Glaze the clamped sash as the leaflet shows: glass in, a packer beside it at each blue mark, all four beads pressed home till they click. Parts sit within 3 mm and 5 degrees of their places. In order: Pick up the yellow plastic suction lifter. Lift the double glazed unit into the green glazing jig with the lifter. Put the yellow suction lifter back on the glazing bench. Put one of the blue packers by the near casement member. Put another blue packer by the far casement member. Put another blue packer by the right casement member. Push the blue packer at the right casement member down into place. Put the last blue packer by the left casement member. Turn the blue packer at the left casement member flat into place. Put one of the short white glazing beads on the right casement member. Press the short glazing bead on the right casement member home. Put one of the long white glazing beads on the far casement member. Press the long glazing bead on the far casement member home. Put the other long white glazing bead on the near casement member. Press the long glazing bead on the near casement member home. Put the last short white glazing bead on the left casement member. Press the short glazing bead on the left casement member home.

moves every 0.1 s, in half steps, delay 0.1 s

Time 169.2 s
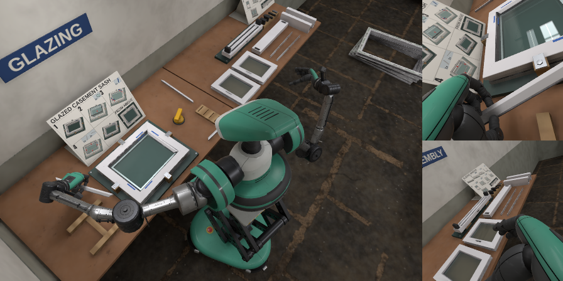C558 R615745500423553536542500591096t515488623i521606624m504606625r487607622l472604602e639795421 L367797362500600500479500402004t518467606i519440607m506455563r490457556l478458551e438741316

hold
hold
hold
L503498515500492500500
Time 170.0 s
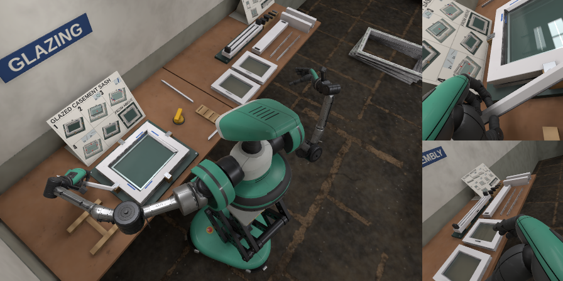C558 R616745500423553536542500591096t515488623i521606624m504606625r487607622l472604602e639795421 L369796369500600500489500401004t518467606i519440607m506455563r490457556l478458551e438741314

L517494569500466500500
L521496567500466500500
L524496566500464502500
L528496565500464502500
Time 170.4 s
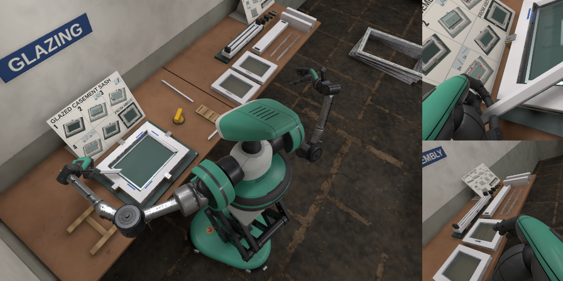C558 R616745500423553536542500591096t515488623i521606624m504606625r487607622l472604602e639795421 L372795383500600499514499401004t518467606i519440607m506455563r490457556l478458551e440741311

L530498563502466500500
L537500560502466500500
L542500557500464502500
L547500552500464502500
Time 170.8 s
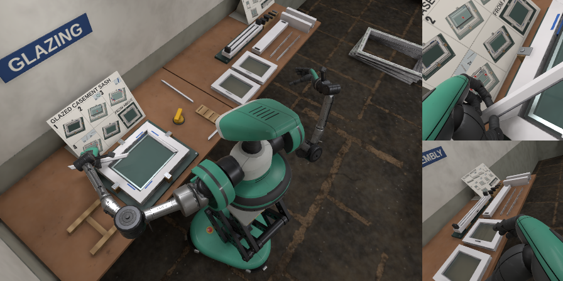C558 R616745500423553536542500591096t515488623i521606624m504606625r487607622l472604602e639795421 L379795396500600500538500408004t518467606i519440607m506455563r490457556l478458551e440741310

L552502545500464500500
L558506538500464500500
L561508534500464500500
L563508531502466500500e494492509
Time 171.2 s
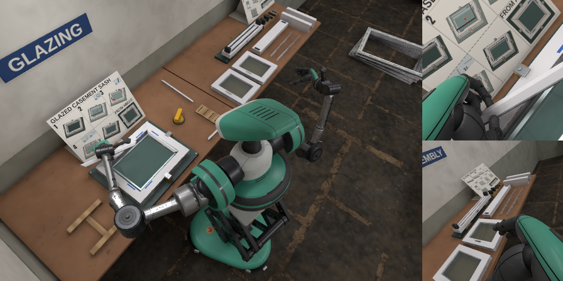C558 R616745500423553536542500591096t515488623i521606624m504606625r487607622l472604602e639795421 L390795406499600500560500420004t518467606i519440607m506455563r490457556l478458551e440740310

L564506529502466502500
L554506525500468502500
L547512521500474500500
L533518517500484498500
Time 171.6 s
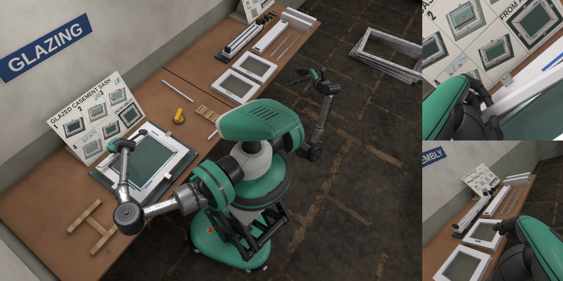C558 R616745500423553536542500591096t515488623i521606624m504606625r487607622l472604602e639795421 L403797412499600500578501437004t518467606i519440607m506455563r490457556l478458551e439739313

L522520510500492498500
L511514504
hold
hold
